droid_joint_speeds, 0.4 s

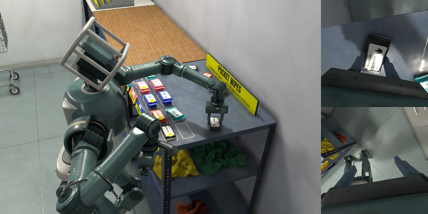R joints 144 80 -107 126 -59 114 -124, 278 -333 250, -1 0 -100, -9 -100 0, 110. L joints 89 37 -98 70 -88 82 -56, 571 260 15, 0 0 -100, -100 -3 0, 51. Torso joints 349. Base. Camera 355 -1083 1065, -4 81 -58, 100 6 1

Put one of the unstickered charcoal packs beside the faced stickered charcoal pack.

[0.00, 0.00, 0.00, 0.00, 0.00, 0.00, 0.00, 0.00, 0.05, 0.03, 0.01, 0.07, 0.01, 0.05, 0.06, 0.61, 0.000, 0.000, 0.000, 0.000]
